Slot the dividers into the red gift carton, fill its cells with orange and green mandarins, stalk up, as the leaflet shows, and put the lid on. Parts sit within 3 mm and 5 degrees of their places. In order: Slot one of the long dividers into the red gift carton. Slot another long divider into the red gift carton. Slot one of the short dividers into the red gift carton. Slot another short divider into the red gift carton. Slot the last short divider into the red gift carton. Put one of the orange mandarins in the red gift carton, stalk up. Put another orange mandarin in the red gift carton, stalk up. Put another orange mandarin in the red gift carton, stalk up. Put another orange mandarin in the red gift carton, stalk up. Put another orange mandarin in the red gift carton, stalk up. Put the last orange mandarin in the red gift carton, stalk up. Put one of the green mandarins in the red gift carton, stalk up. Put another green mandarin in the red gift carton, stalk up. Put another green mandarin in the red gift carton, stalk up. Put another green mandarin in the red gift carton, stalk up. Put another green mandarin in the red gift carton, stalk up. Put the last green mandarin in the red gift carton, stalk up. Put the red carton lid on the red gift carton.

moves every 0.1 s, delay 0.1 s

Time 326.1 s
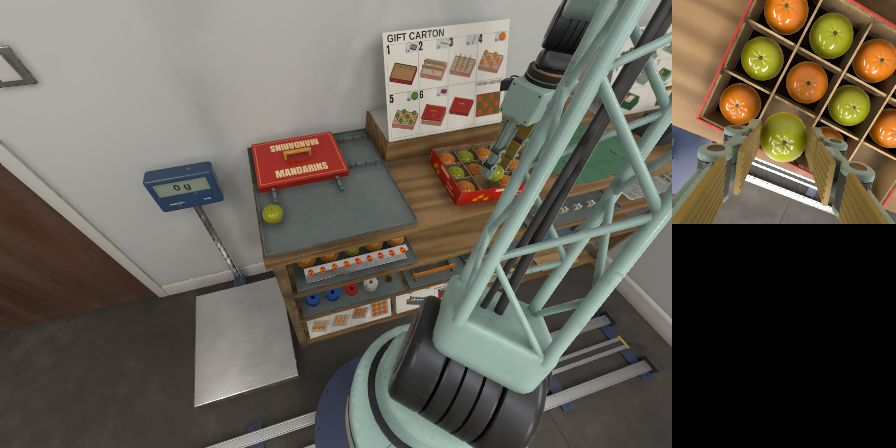C552 R616635411500600500586500551051e579458346

R500519499
R500515500
R500511500
R500505500
hold
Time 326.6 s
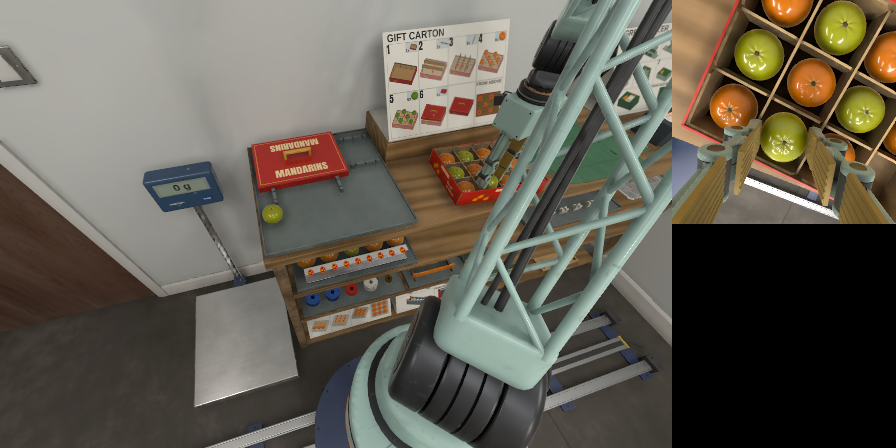C552 R615644411500600500586500551051e583462351

hold
R500500500
R500500500500500500510
hold
hold
R500500500
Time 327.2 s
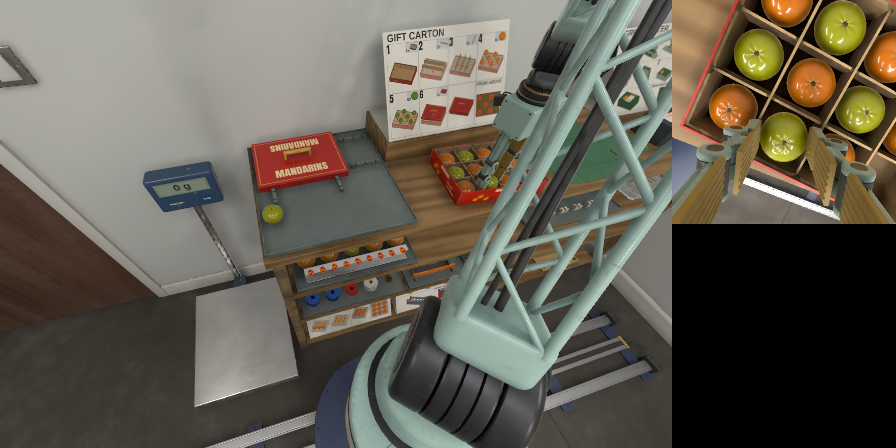C552 R616644411500600500586500551058e583462351

hold
hold
R500491500
R498482500
R488477498
R476478496500499500500
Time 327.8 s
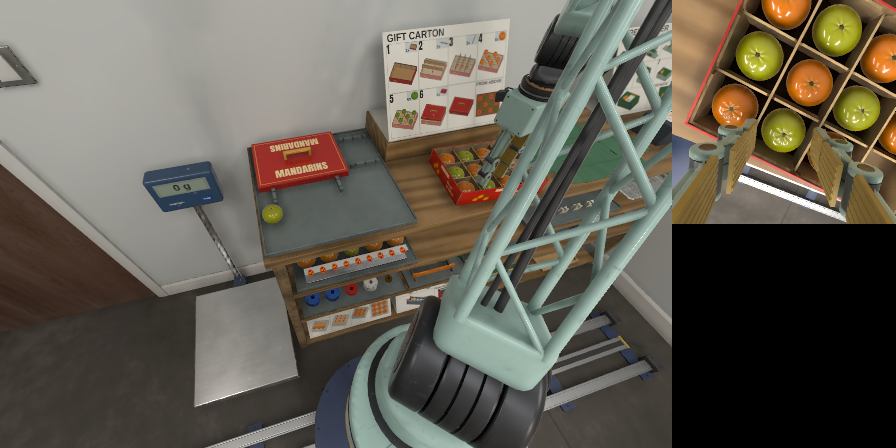C552 R615640411500600500586500551062e581460349

R461483493500498500500
R451490491499497500500
R446496492499496501500
R445498491499495501500
R445500490499495502500
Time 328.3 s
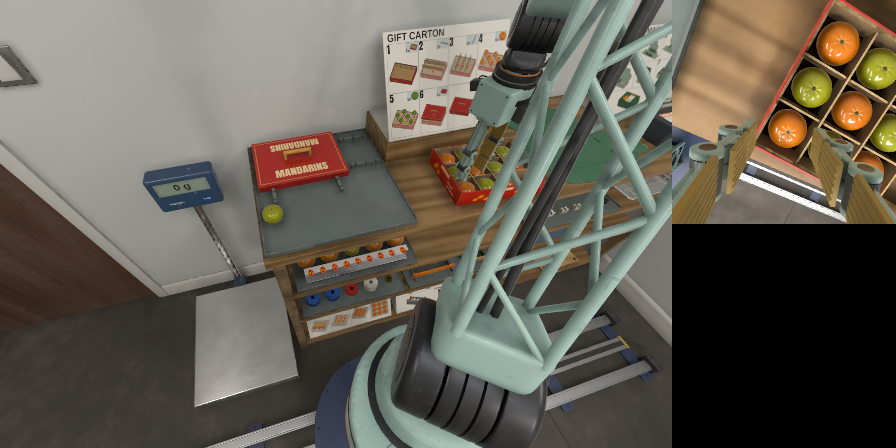C552 R594632407502600501584498555062e566453341

R444501491499495502500
R445501491500495503500
R444501491500495503500
R445500490499495503500
R445500491499495503500
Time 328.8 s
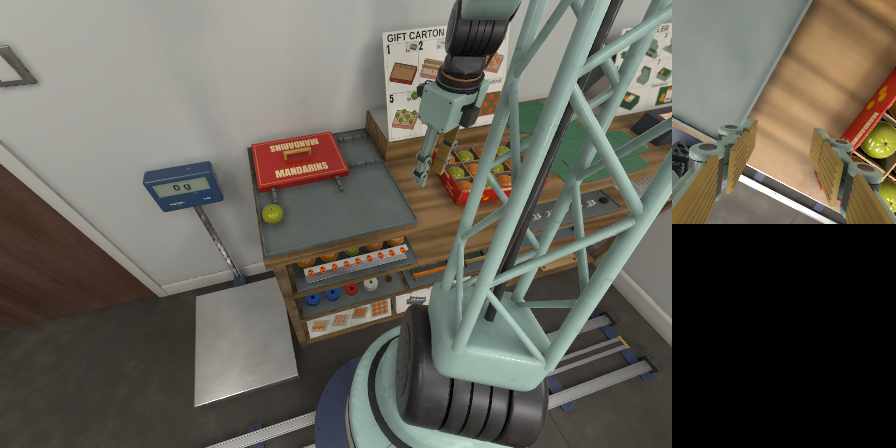C552 R563632403503600501578497562062e550449337

R445500490499495503500
R445500490500495503500
R445501491499495503500
R445501490499495504500
R444501491499495504500
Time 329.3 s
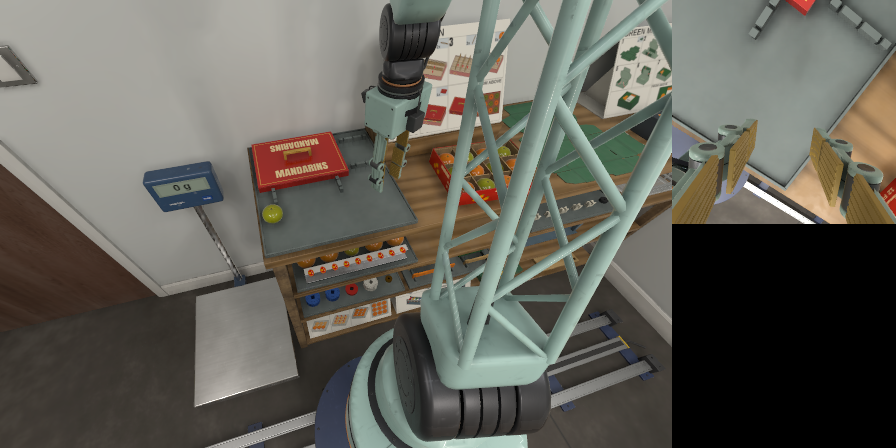C552 R533632398503600501572497569062e535448334

R444500491499495503500
R444501491499495503500
R445501490499494504500
R445501490499494504500
R444501491499495503500
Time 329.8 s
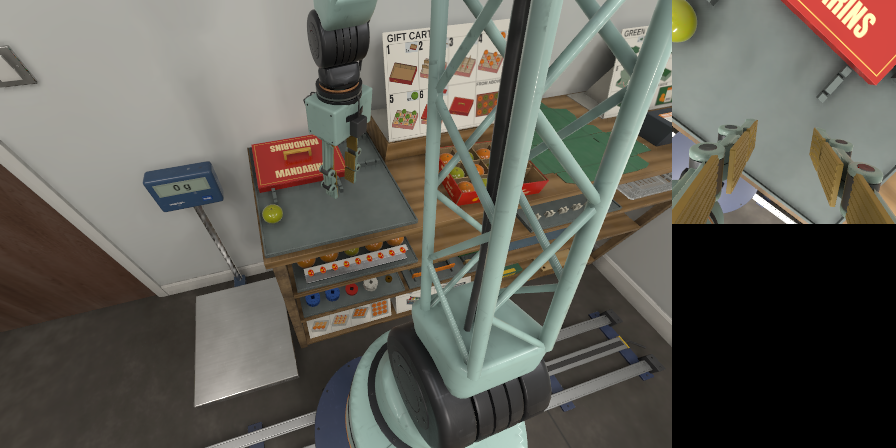C552 R503632393503600501565497576062e521448331

R444501491499495503500
R444501491499495504500
R446502491498496504500
R448503492498497503500
R455506493
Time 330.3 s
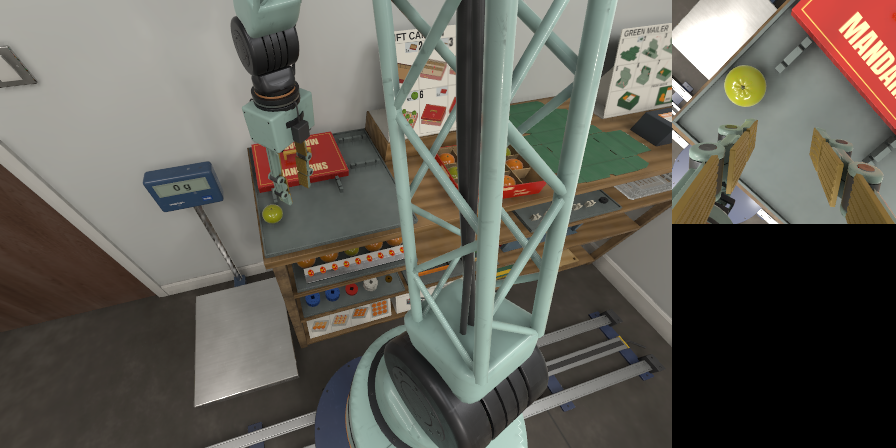C552 R472632388503600501558498581062e506450330

R465508494499499503500
R478510497
R488509499
hold
R499502500
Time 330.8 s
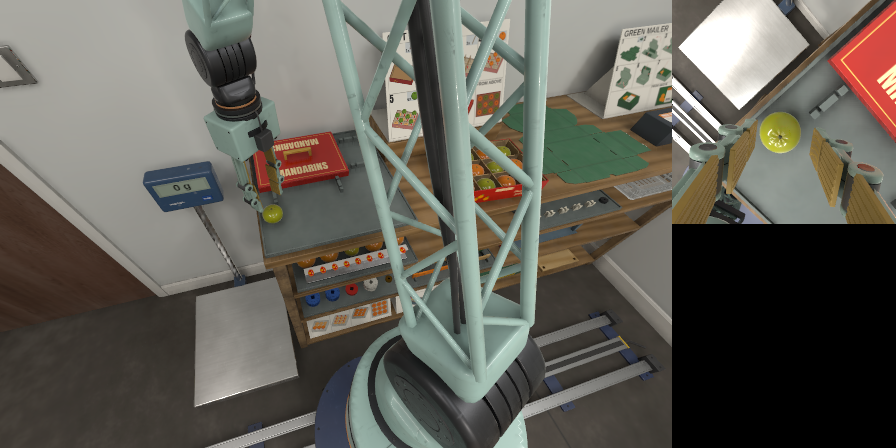C552 R456636385502600500557499582062e495454332

hold
hold
R499507500
R499514500
R499519500
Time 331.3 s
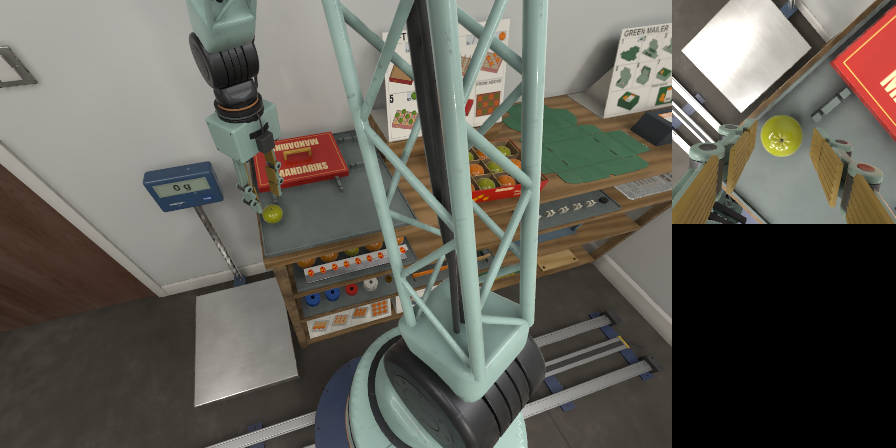C552 R456637385500600500557500582062e495454334

R500519500
R500516500
R500511500
R500505499
hold
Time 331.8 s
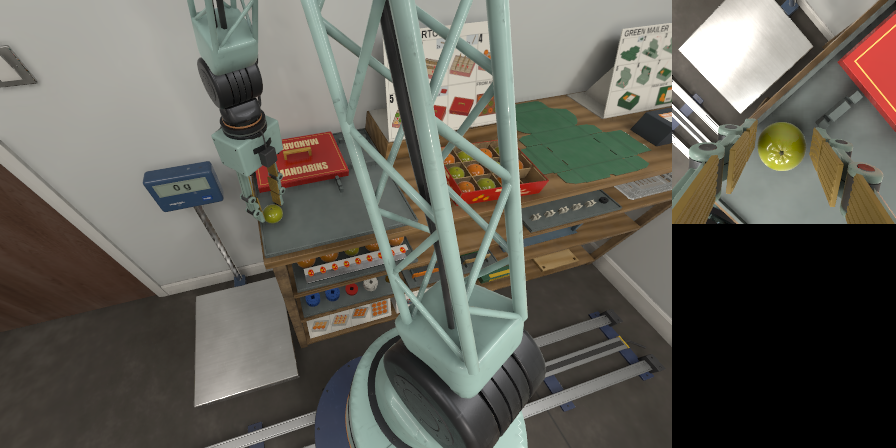C552 R456646385500600500557500582062e490459340

hold
hold
R500500500500500500488
hold
hold
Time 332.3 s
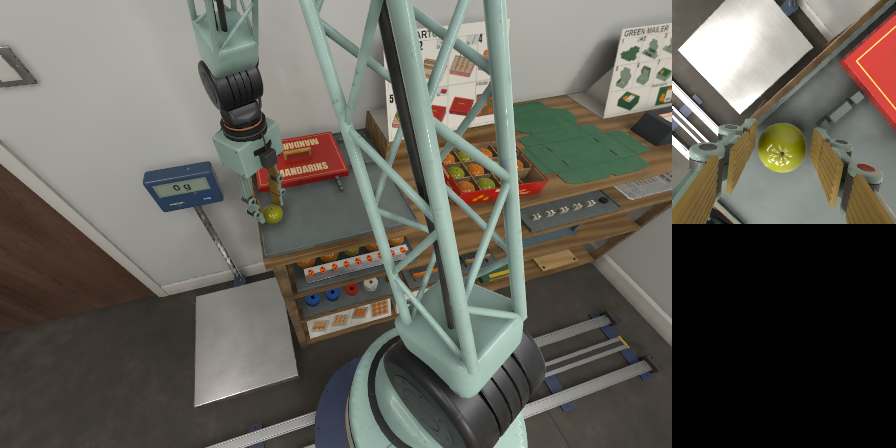C552 R455647385500600500557500582062e490459340

hold
hold
hold
hold
R500500500500500500497
R500500500500500500497
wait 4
R500492500
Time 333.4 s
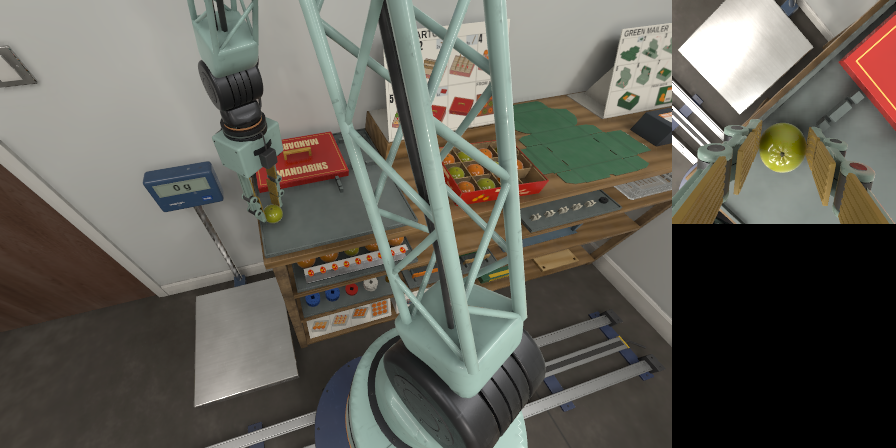C552 R455647385500600500557500582051e490459340

R501482500
R505471501
R511466502
R526470504
R540480508
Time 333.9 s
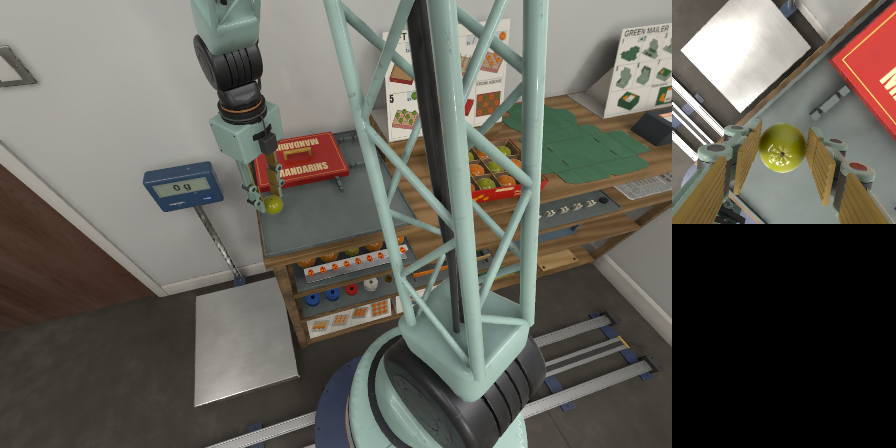C552 R458636385500600500557500582051e497453332

R549490510
R553496510
R555499511
R556500510
R556499510
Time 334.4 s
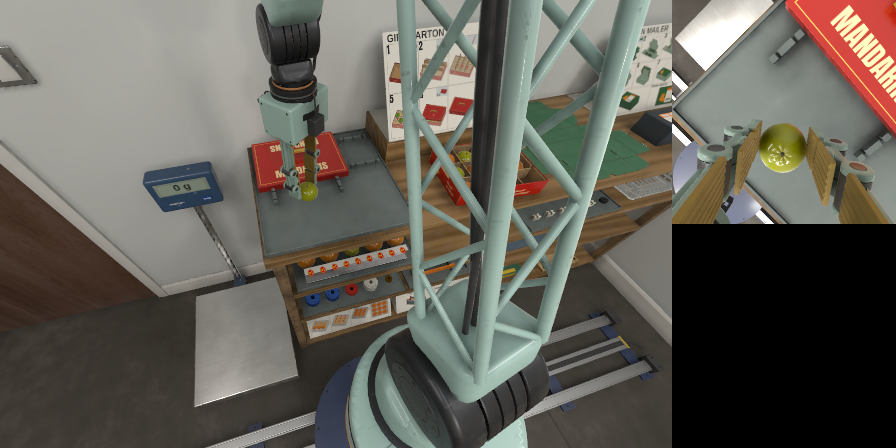C552 R484630390498600500557502582051e514448329

R556500510
R556501510
R555501510
R555500510
R556500510
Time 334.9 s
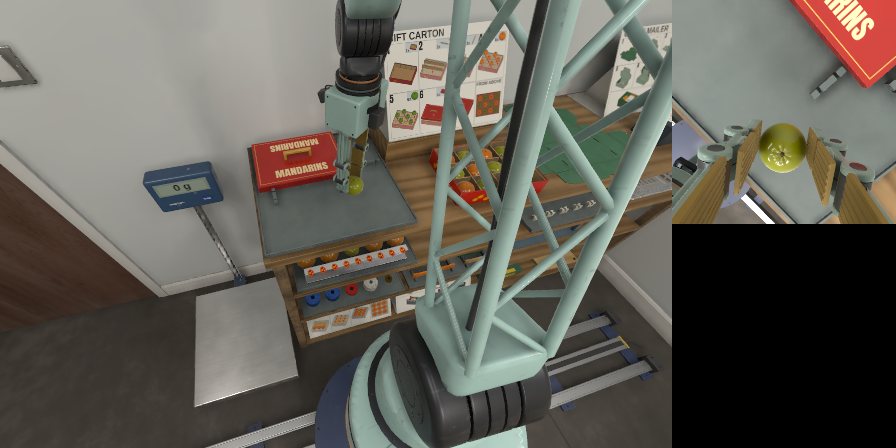C552 R514629396497600500556502582051e529447331

R556501510
R556501510
R556501510
R556500510
R556501511
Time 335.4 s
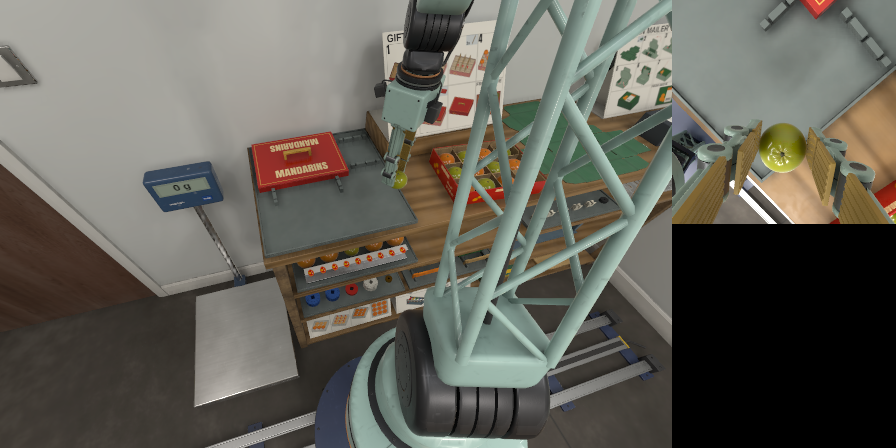C552 R544629401497600500557502582051e543448334

R556500510
R556501510
R556501510
R556501511
R556500510
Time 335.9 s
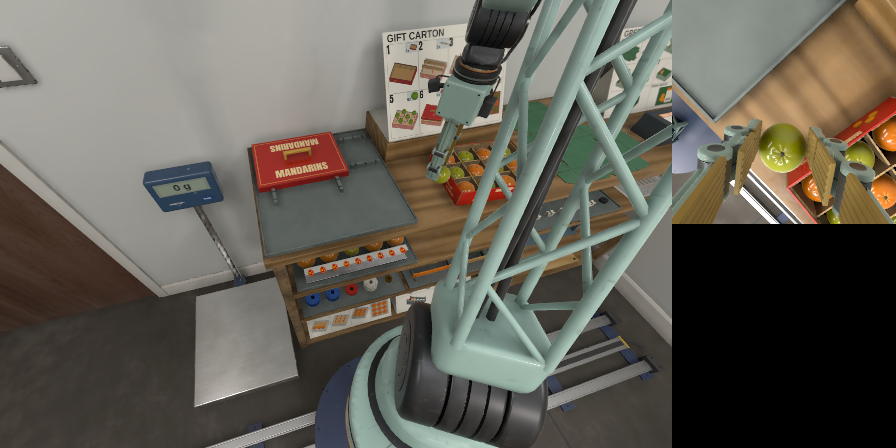C552 R575630406497600500557502582051e558451338

R556501510
R556501510
R556500510
R556501511
R556501511
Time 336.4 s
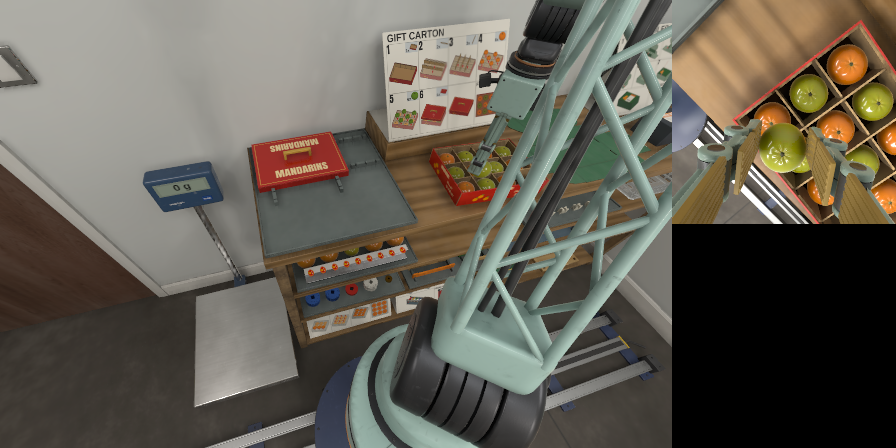C552 R605629412498600500557502582051e573455343

R556501511
R555502510
R553503510
R545505509
R536506507
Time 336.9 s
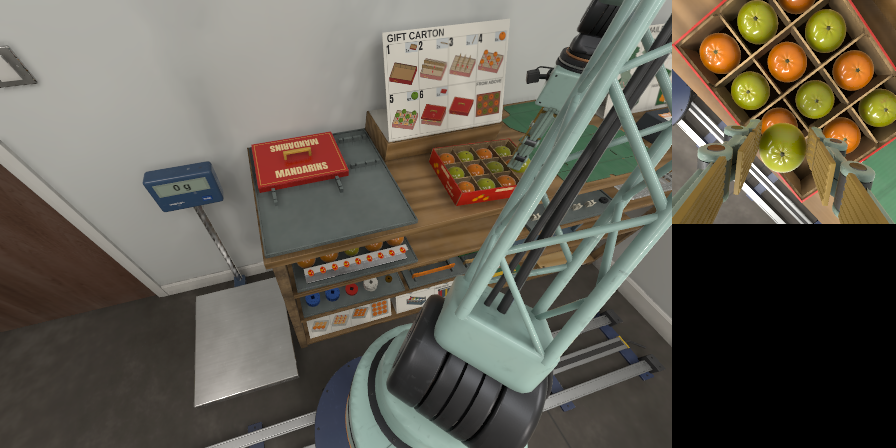C552 R635630417498600500557502582051e589462348

R523508504
R513507502
R505505501
R502502501
hold
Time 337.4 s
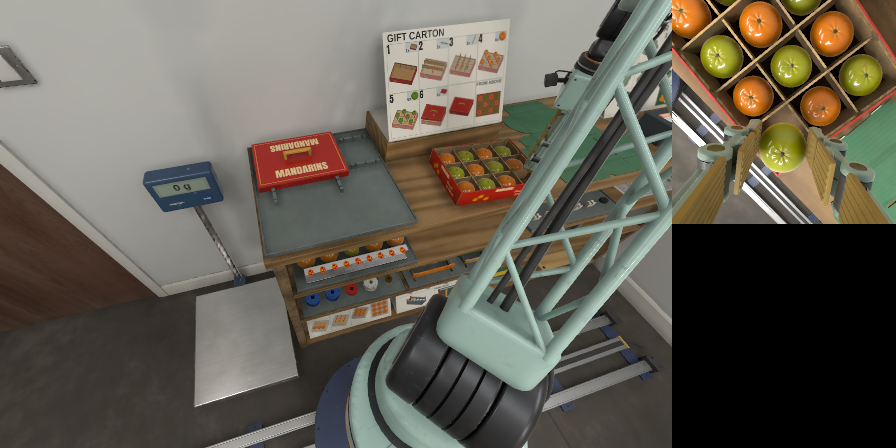C552 R646633419499600500557501582051e596467351

hold
R500507499
R500515498
R500520499
R499519500
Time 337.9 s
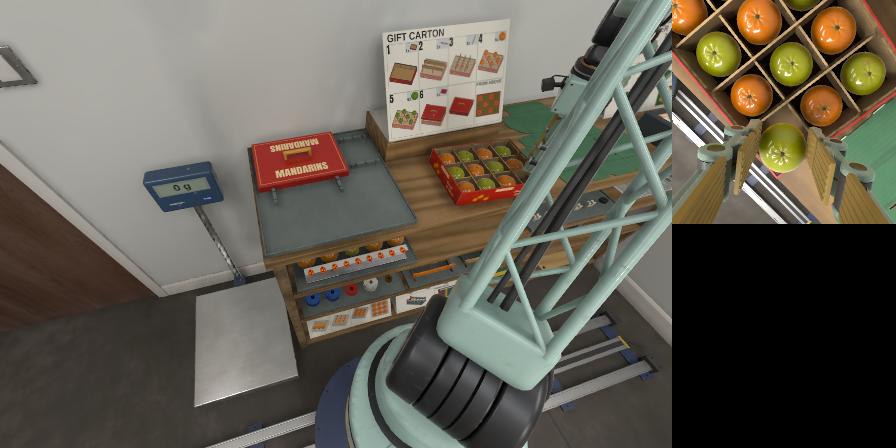C552 R646636419500600500557500582051e597468352

R500515500
R500511500
R500505500
hold
hold
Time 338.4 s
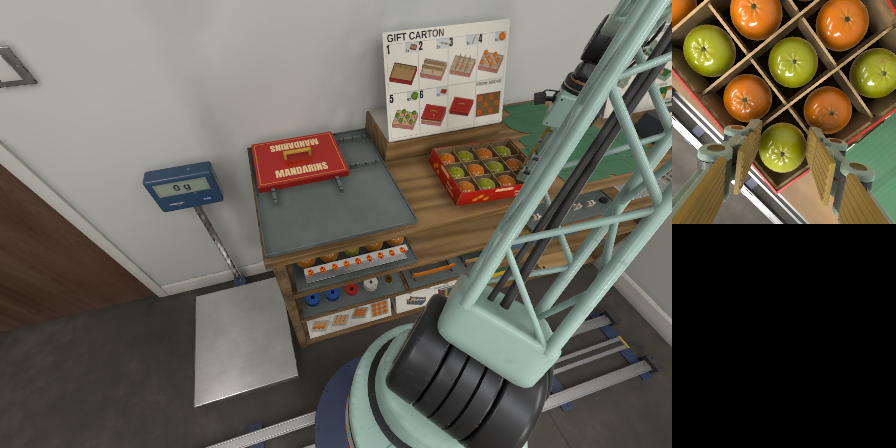C552 R646644419500600500557500582051e599471356

R500500500500499500507
hold
hold
hold
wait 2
R500492500500500500477
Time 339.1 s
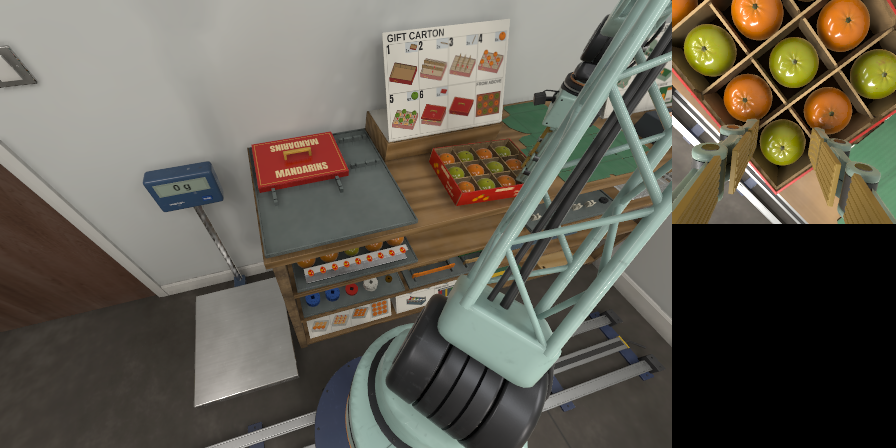C552 R646644419500600500556500583059e599471356

R499482500
R491473501
R482471503500499500500
R468475505500497500500
R457483506500496500500
